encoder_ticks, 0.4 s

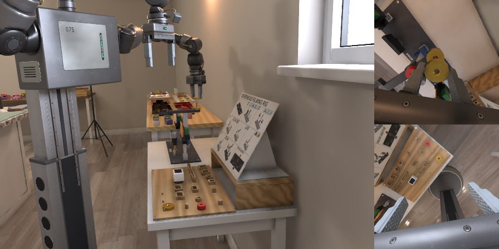R joints 143 -11 -131 99 -30 44 -155, 456 28 508, 0 0 -100, 0 -100 0, 110. L joints 58 112 -82 98 -66 8 -21, 174 717 307, 0 -1 -100, 98 -18 0, 42. Torso joints 901. Base. Camera 1091 -810 512, -53 82 -20, 84 54 -4
3672,1927,557,3177,1708,2545,280,110,2711,3323,1110,3167,1294,2144,1805,42,901,0,0,2048

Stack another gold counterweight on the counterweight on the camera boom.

3672,1926,558,3177,1708,2545,281,110,2710,3321,1100,3157,1304,2144,1797,32,901,0,0,2048
